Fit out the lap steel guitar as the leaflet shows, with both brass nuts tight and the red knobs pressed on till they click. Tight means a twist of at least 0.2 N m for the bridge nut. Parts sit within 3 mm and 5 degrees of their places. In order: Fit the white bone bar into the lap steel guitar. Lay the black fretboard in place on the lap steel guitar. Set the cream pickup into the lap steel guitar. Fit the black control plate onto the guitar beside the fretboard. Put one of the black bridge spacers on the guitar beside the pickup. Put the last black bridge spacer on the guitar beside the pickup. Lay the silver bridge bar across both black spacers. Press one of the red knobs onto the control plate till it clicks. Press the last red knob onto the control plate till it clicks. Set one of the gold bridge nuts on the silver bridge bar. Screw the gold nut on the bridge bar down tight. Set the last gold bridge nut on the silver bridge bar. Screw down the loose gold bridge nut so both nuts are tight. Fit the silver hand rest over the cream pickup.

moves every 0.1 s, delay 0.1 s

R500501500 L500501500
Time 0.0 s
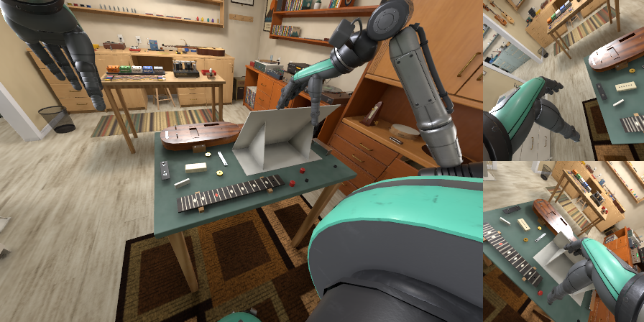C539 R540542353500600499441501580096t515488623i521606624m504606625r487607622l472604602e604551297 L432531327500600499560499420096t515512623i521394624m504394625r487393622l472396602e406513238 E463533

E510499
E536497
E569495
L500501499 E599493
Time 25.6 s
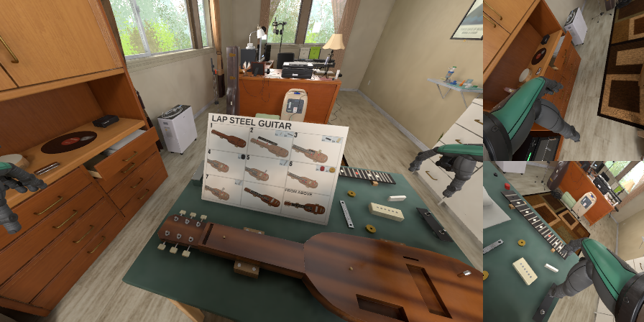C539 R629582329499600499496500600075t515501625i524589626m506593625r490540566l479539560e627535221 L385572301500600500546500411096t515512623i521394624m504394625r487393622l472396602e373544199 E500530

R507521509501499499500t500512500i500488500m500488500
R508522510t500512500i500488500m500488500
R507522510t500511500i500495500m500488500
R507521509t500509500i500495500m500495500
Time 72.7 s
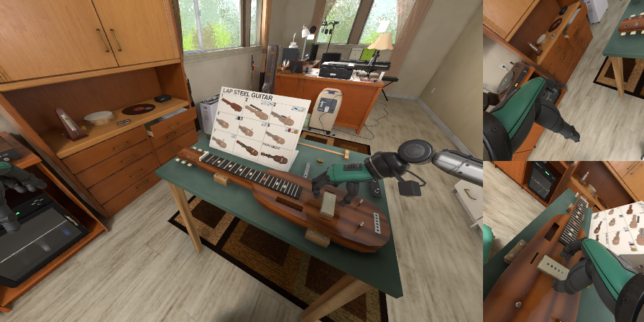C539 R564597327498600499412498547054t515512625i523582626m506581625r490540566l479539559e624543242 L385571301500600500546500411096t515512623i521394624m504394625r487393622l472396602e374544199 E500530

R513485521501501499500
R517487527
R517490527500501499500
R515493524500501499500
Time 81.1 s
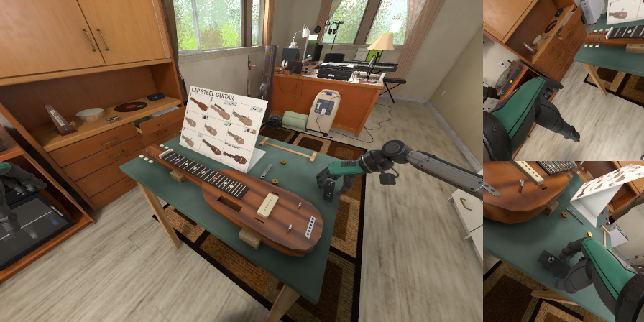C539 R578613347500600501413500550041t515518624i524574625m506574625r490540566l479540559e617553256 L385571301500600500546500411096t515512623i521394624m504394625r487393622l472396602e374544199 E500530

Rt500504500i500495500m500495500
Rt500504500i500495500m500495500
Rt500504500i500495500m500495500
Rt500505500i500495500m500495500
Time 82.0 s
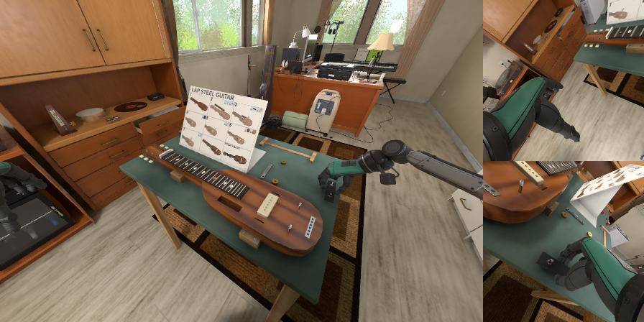C539 R578613347500600500413500550026t515524625i524565626m507566626r490540565l479540558e617553256 L385571301500600500546500411096t515512623i521394624m504394625r487393622l472396602e374544199 E500530

Rr500500497
Rt501514496i499492498m499492497r500500497l501501498
R500498500t501514497l501501498
R500492500r500500497l501501498
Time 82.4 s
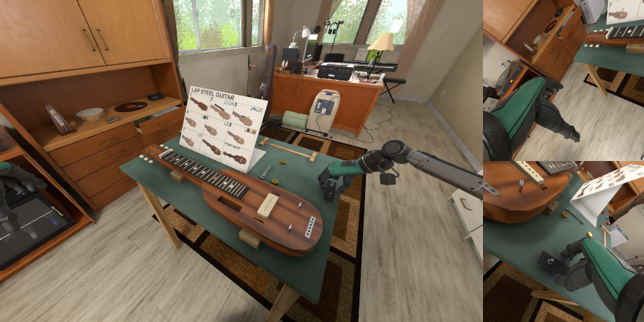C539 R578613347500600500413500550025t515525624i524565625m506565625r490540561l479540555e616553256 L385571301500600500546500411096t515512623i521394624m504394625r487393622l472396602e373544199 E500530

R499485500m500493498l500500498
R499478500r500501497l500500498
R499472500
R498465499500499500500l500501498
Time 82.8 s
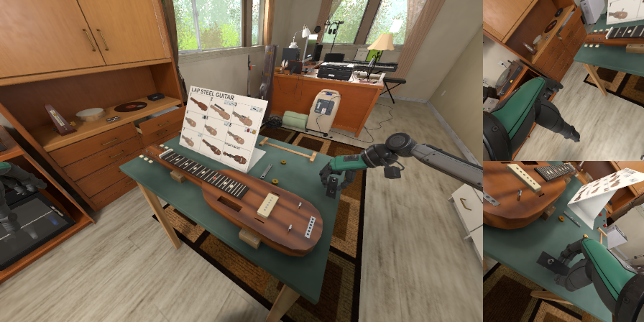C539 R578602347500600501413500550025t515525624i524565625m506565625r490541558l479541553e617550255 L385571301500600500546500411096t515512623i521394624m504394625r487393622l472396602e373544199 E500530

R493462498500497500500
R481463496500491500500r499501499
R470468493499486500500
R463480491499483500500e492496515
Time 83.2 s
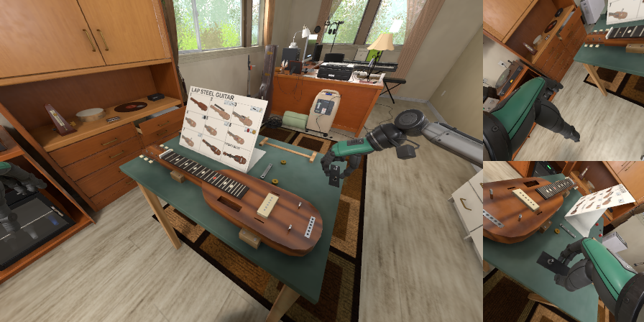C539 R569588345500600501407500536025t515525624i524565625m506565625r490541557l478542551e616548258 L385571301500600500546500411096t515512623i521394624m504394625r487393622l472396602e373544199 E500530

R461491491500482500500r500502499e490499517
R460500491500481500500e488503517
R460503491500481500500e486505519
R460504491500481500500e485505519
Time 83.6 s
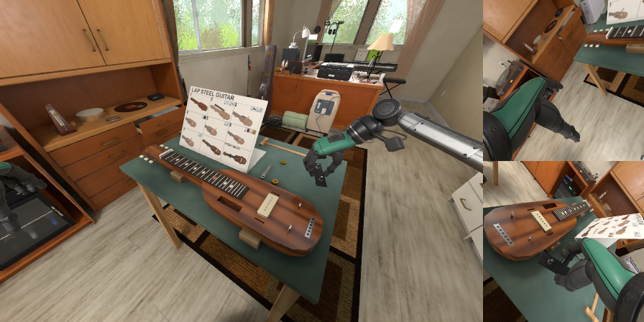C539 R554588341501600501401501512025t515525624i524565625m506565625r490543556l478542551e611548265 L385571301500600500546500411096t515512623i521394624m504394625r487393622l472396602e373544199 E500530

R460504491499481500500e483505520
R459503491499481500500e481505520
R459503490500481500500e479505520
R459503490500481501500e477504520
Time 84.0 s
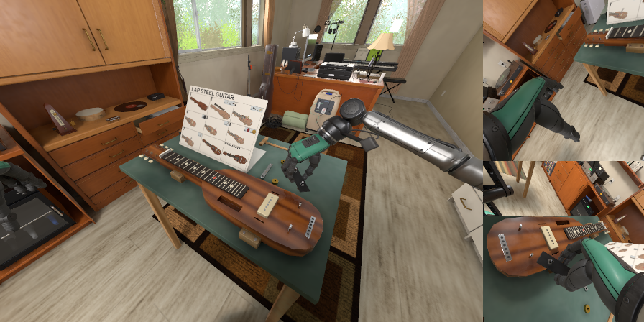C539 R534589337501600501402501480025t515525624i524565625m506565625r490543556l478542551e603550274 L385571301500600500546500411096t515512623i521394624m504394625r487393622l472396602e374544199 E500530

R460504490500481500500
R460504491500481500500
R460504491500481500500
R460503491500481500500
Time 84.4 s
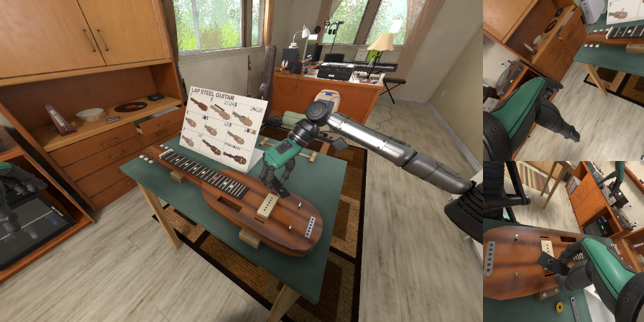C539 R517592333500600500412501453025t515525624i524565625m506565625r490543556l478542551e592552283 L385572301500600500546500411096t515512623i521394624m504394625r487393622l472396602e374544199 E500530

R460503491500481500500
R460503491500481500500e465498517
R460504490500482500500
R463504491500483500500
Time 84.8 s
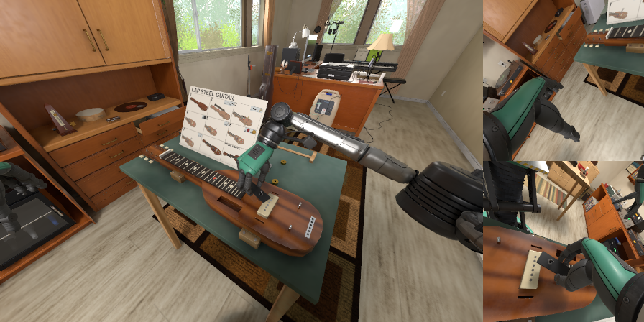C539 R500593328500600500428500431025t515525624i524565625m506565625r490543556l478542551e577552290 L385571301500600500546500411096t515512623i521394624m504394625r487393622l472396602e374544199 E500530

R467505492500484500500
R473505494501487500500
R478506495501490500500
R486508496500493500500
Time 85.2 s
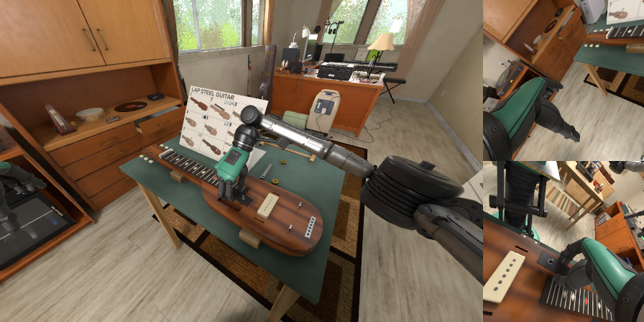C539 R489595326500600501442501419025t515525624i524565625m506565625r490543556l478542551e563552293 L385571301500600500546500411096t515512623i521394624m504394625r487393622l472396602e374544199 E500530

R492508498
R497505499500499500500
hold
hold
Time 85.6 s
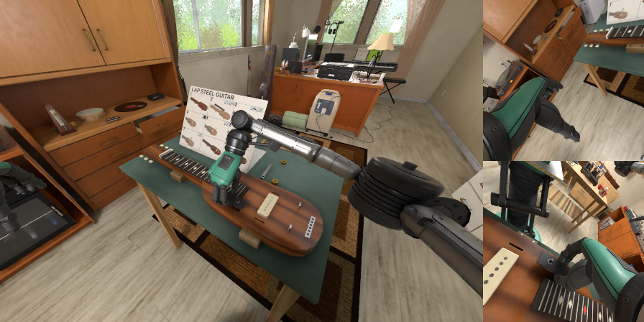C539 R488598326500600501443501418025t515525624i524565625m506565625r490543556l478542551e560553293 L385571301500600500546500411096t515512623i521394624m504394625r487393622l472396602e374544199 E500530

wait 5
R500500499499498501500
R500501498
R499502498499498501500
R499503499499498501500
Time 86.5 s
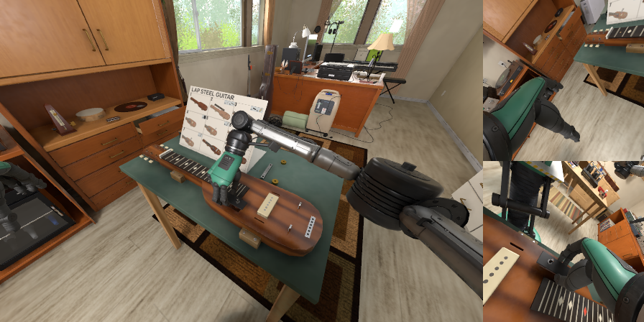C539 R487598325499600500445499416025t515525624i524565625m506565625r490543556l478542551e560554293 L385571301500600500546500411096t515512623i521394624m504394625r487393622l472396602e374544199 E500530

R499504499
R500504499
hold
R501502500
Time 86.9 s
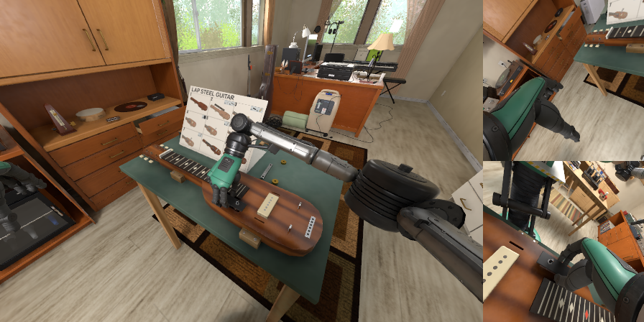C539 R487600325499600499446498416025t515525624i524565625m506565625r490543556l478542551e560555293 L385571301500600500546500411096t515512623i521394624m504394625r487393622l472396602e374544199 E500530

R500502500
R500503500
R500504500
R500504500
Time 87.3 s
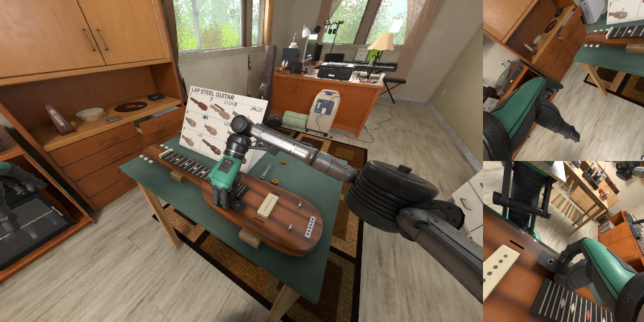C539 R487601325499600499446498416025t515525624i524565625m506565625r490543556l478542551e560555293 L385571301500600500546500411096t515512623i521394624m504394625r487393622l472396602e374544199 E500530

R500503500
R500499500
hold
hold
hold
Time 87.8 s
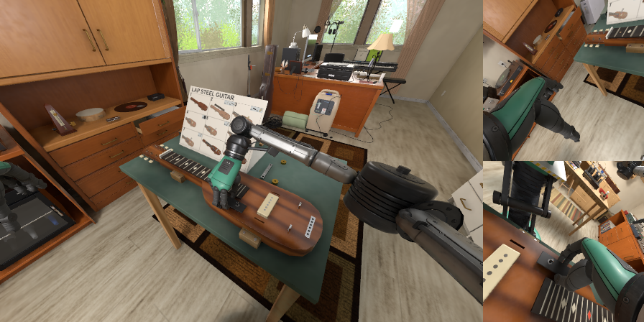C539 R487601325499600499446498416025t515525624i524565625m506565625r490543556l478542551e559555293 L385571301500600500546500411096t515512623i521394624m504394625r487393622l472396602e374544199 E500530

hold
hold
R500500500t501509498i500496499m500496498
Rt500501500i500499500m500499500
Rt500499500i500501500m500501500
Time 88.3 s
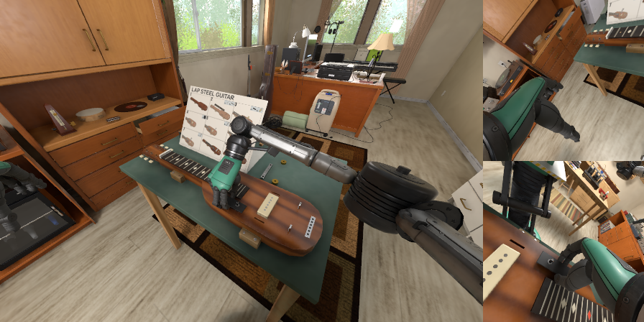C539 R487601325499600499446498416026t515525624i524565625m507566625r490543556l478542551e559555293 L385571301500600500546500411096t515512623i521394624m504394625r487393622l472396602e374544199 E500530

Rt500498500i500501500m500501500
Rt500498500i500502500m500502500
Rt500497500i500503500m500502500
Rt500495500i500503500m500503500
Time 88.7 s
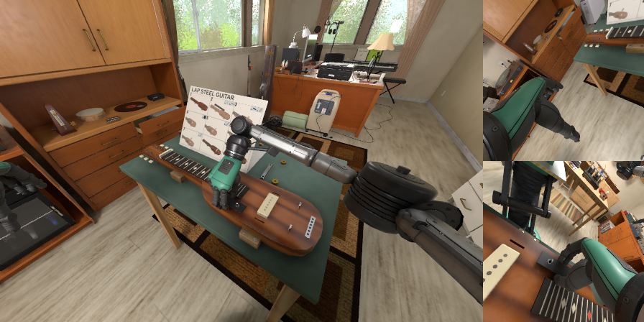C539 R487601325499600499446498416030t515523624i524568626m507568626r490543556l478542551e559555293 L385571301500600500546500411096t515512623i521394624m504394625r487393622l472396602e374544199 E500530

hold
R501500500t500494500
Rt500494500
hold
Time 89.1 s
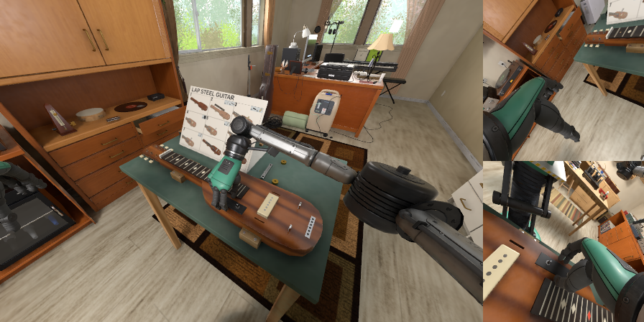C539 R487601325499600499446498416034t515521624i524570626m507570626r490543556l478542551e560555293 L385571301500600500546500411096t515512623i521394624m504394625r487393622l472396602e374544199 E500530

Rt500494501
Rt500493501
R500500500
R500499500
Rt500493501
R501498501
R501496501
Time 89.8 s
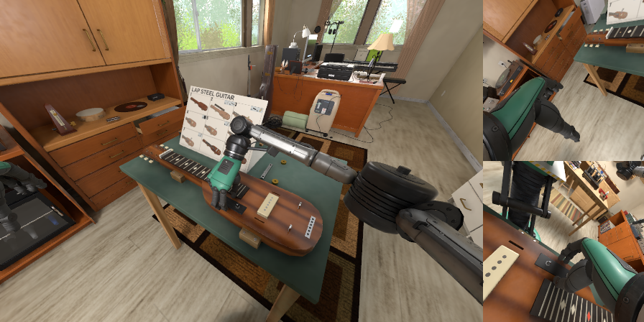C539 R487601325499600499446498416036t515519625i524570626m507570626r490543556l478542551e560555293 L385571301500600500546500411096t515512623i521394624m504394625r487393622l472396602e374544199 E500530

R501494501t500494500
R501493500
R500493500t500501500i500501500m500502500r500499502l500499501
Rt500506500r500500504l500499504
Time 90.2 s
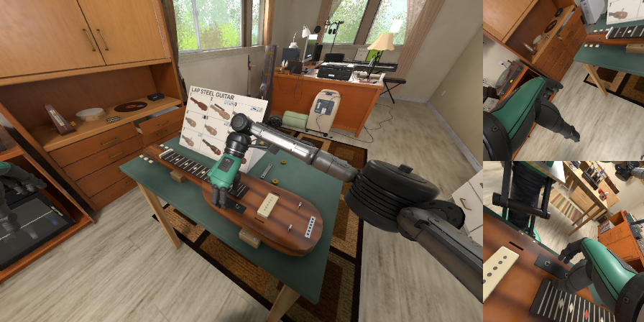C539 R487598325499600499446498416041t515514625i524570626m507571626r490543556l478542551e560554293 L385571301500600500546500411096t515512623i521394624m504394625r487393622l472396602e374544199 E500530

Rt500507500r500499504l500499503
Ri499501500r500497504l501499505
Rr500498504l501499504
R501497499t500498500i500504500m500503500r500499505l501499504
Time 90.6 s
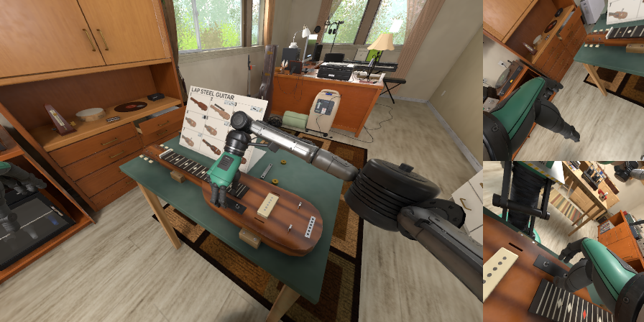C539 R487598325499600499446498416036t515521625i524571626m507572626r490540561l479540556e560554293 L385571301500600500546500411096t515512623i521394624m504394625r487393622l472396602e374544199 E500530

R503491499500501500500l500500502
R508487498500503500500
R516486496500506500500r500500501l500500501
R525487495500509500500
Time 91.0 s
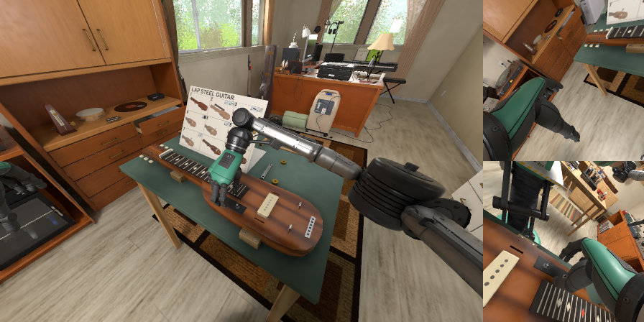C539 R489594324499600499444499417041t515519625i524575626m507575626r490540565l479539559e565553293 L385571301500600500546500411096t515512623i521394624m504394625r487393622l472396602e374544199 E500530

R531489494499512500500
R536490492499514500500e546500486
R541492491500516500500e551498481
R545492490500518500500
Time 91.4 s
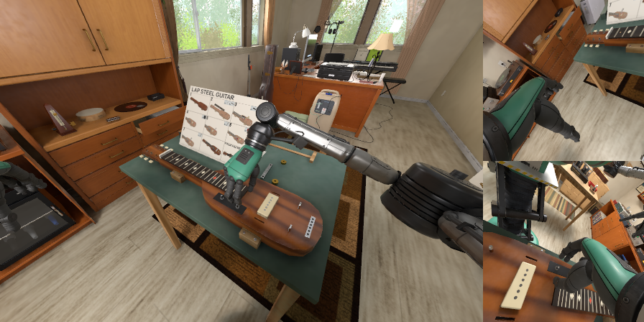C539 R503589321499600499429499429041t515519625i524575626m507575626r490540566l479539560e584553287 L385571300500600500546500411096t515512623i521394624m504394625r487393622l472396602e374544199 E500530

R547491490499519500500
R547491490499519500500
R547492490499519500500
R547492490499519500500
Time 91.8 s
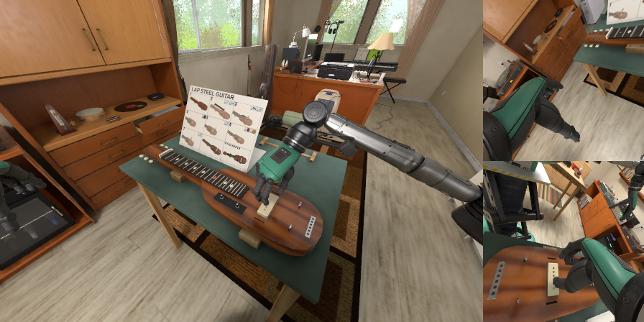C539 R526585317498600500411498455041t515519625i524575626m507575626r490540566l479539560e604553273 L385571301500600500546500411096t515512623i521394624m504394625r487393622l472396602e374544199 E500530

R548491490499519500500e537487458
R549491490500519500500e534484455
R549491490500519500500e529483454
R549492489499518499500
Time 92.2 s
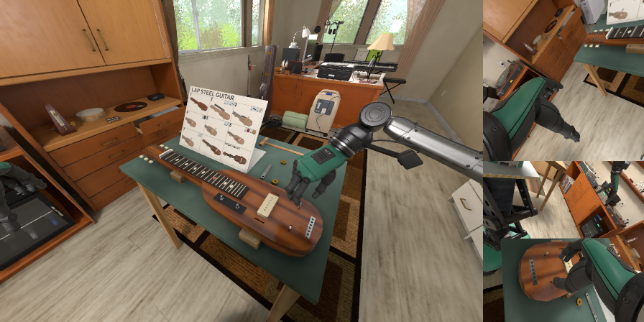C539 R547582313498600500402498482041t515519625i524575626m507575626r490540566l479539560e619547253 L385571301500600500546500411096t515512623i521394624m504394625r487393622l472396602e373544199 E500530

R548491490499518500500
R548491490500519500500
R548491490500519499500
R548491490499519499500
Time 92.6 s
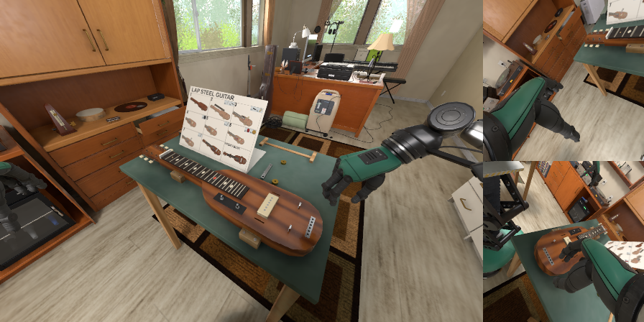C539 R567578309498600500401498510041t515519625i524575626m507575626r490540566l479539560e626538233 L385571301500600500546500411096t515512623i521394624m504394625r487393622l472396602e373544199 E500530

R547492490499519500500
R547491490500519500500
R547492490500519500500
R546492490500518500500e496489468
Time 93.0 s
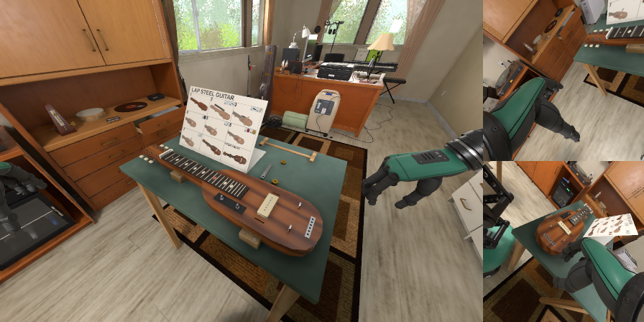C539 R585575305498600500406498535041t515519625i524575626m507575626r490540566l479539560e626529216 L385571301500600500546500411096t515512623i521394624m504394625r487393622l472396602e373544199 E500530

R543492491499517500500e495491474
R538493492499515500500e495491479
R531495494499512499500e496493484
R524495495500509499500e497496489
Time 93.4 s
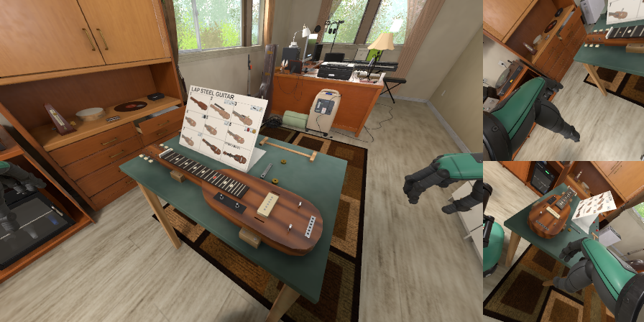C539 R604572301498600500418499558041t515519625i524575626m507575626r490540566l479539560e624526206 L385571301500600500546500411096t515512623i521394624m504394625r487393622l472396602e373544199 E500530

R517497496500506499500
R511498498500504500500
R505499500500502500500
R501500500
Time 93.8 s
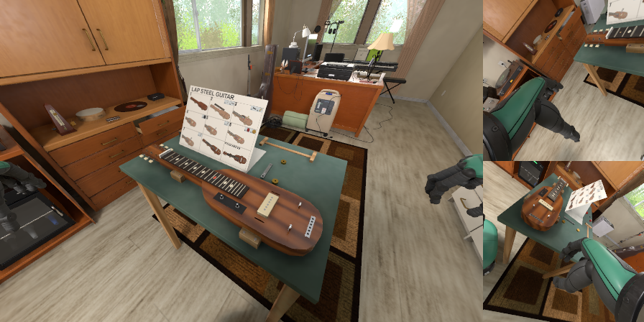C539 R609571300498600500422499563041t515519625i524575626m507575626r490540566l479539560e623525204 L385571301500600500546500411096t515512623i521394624m504394625r487393622l472396602e373544199 E500530

hold
hold
B499499501
B497496505
B494492512
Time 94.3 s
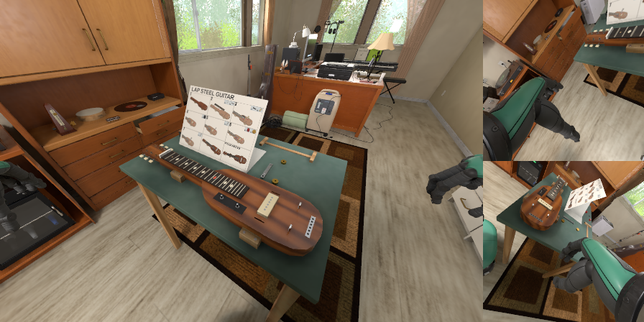C539 R609571300499600500422499563041t515519625i524575626m507575626r490540566l479539560e624525204 L385571300500600500546500411096t515512623i521394624m504394625r487393622l472396602e374544198 E500530

B491487519
B487482525
B483477531
B480473537
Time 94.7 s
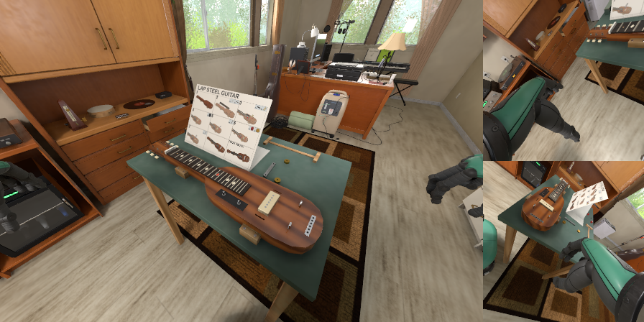C539 R609571300499600500422499563041t515519625i524575626m507575626r490540566l479539560e625525204 L385571300500600500546500411096t515512623i521394624m504394625r487393622l472396602e375543196 E500530

B478469543
B476466548
R501500500 B475463552
B473460554
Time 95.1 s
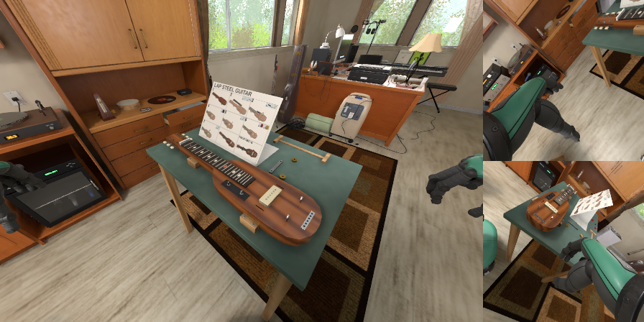C539 R609571300499600500422499563041t515519625i524575626m507575626r490540566l479539560e623525204 L385571301500600500546500411096t515512623i521394624m504394625r487393622l472396602e374544199 E500530

B472458556
B471457558
B471457560
B470457559
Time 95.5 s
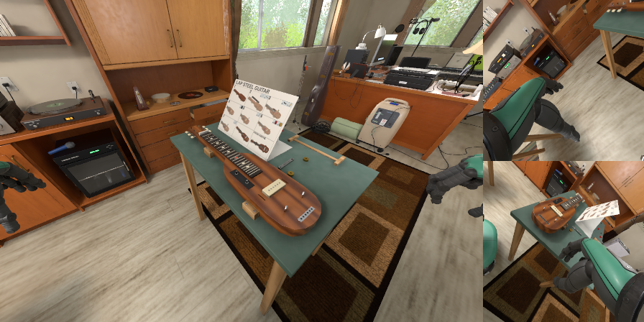C539 R609571300499600500422499563041t515519625i524575626m507575626r490540566l479539560e626525205 L385571301500600500546500411096t515512623i521394624m504394625r487393622l472396602e376544194 E500530

B471458558
B472459556
B474461554
B475464550
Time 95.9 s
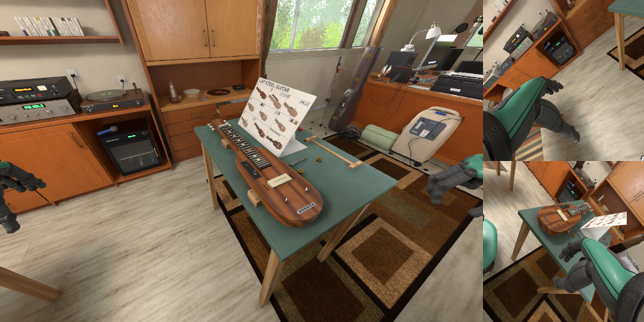C539 R609571300499600500422499563041t515519625i524575626m507575626r490540566l479539560e623525204 L385571301500600500546500411096t515512623i521394624m504394625r487393622l472396602e373544199 E500530

B477467546
B479470541
B482474535
B485479529
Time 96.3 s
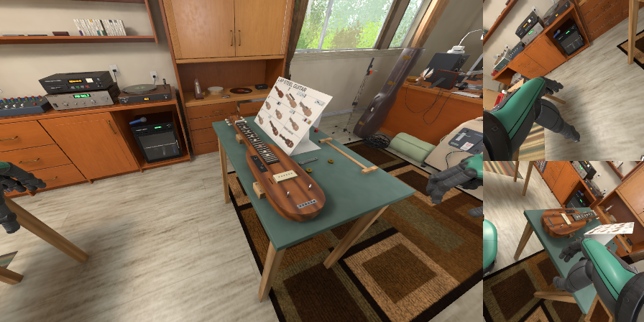C539 R609571300499600500422499563041t515519625i524575626m507575626r490540566l479539560e624525205 L385571301500600500546500411096t515512623i521394624m504394625r487393622l472396602e375544197 E500530

B488484523
B491489517
B495494510
B498497503
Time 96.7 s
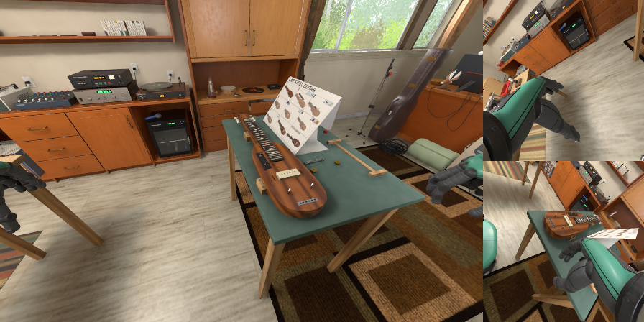C539 R609571300499600500422499563041t515519625i524575626m507575626r490540566l479539560e623525204 L385571301500600500546500411096t515512623i521394624m504394625r487393622l472396602e373544199 E500530

B500497500
B500495501
B499492503
B499489503
